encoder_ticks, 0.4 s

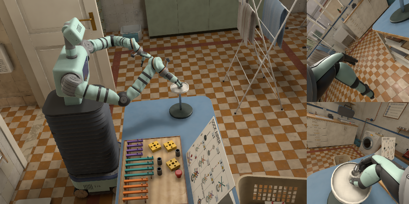R joints 69 15 -15 74 37 -121 131, 697 -152 213, 41 22 -88, 50 -87 1, 19, tips 12 24 104, 20 56 105, 5 55 105. L joints 50 66 -33 122 80 -101 88, 505 242 150, 0 0 -100, -100 0 0, 81, tips 13 10 103, 18 -89 104, 3 -90 105. Torso joints 223. Base. Camera 599 -1639 1256, -4 79 -61, 99 -3 -10
2836,2220,1878,2889,2467,668,3537,19,12,24,104,20,56,105,5,55,105,2612,2795,1671,3437,2963,900,3052,81,13,10,103,18,-89,104,3,-90,105,223,0,0,2048

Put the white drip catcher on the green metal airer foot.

2754,2240,1784,2865,2412,820,3553,4,15,46,96,18,43,101,5,44,100,2612,2796,1672,3438,2964,900,3053,81,13,10,103,18,-89,104,3,-90,105,222,0,0,2048
